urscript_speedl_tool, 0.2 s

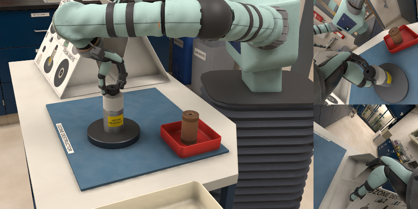R -82 227 1117, 0 100 0, -100 0 -6, 81, tips 13 -10 103, 18 89 104, 3 90 105. L -100 335 787, 1 100 0, -63 0 -78, 41, tips 13 -13 104, 18 -66 106, 3 -66 106. Base. Camera 1341, 1 43 90, 100 -3 0

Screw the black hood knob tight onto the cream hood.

speedl(in_tool([0.000, 0.000, 0.000, 0.00, 0.00, 0.00]), a=5) # right
rq_move(0) # right
set_thumb([0.000, 0.000, 0.000]) # right
set_index([0.000, 0.000, 0.000]) # right
set_middle([0.000, 0.000, 0.000]) # right
speedl(in_tool([0.001, 0.000, 0.000, -0.03, 0.02, -2.03]), a=5) # left
rq_move(126) # left
set_thumb([0.000, 0.000, 0.000]) # left
set_index([0.000, 0.000, 0.000]) # left
set_middle([0.000, 0.000, 0.000]) # left
set_base([0.000, 0.000, 0.00])
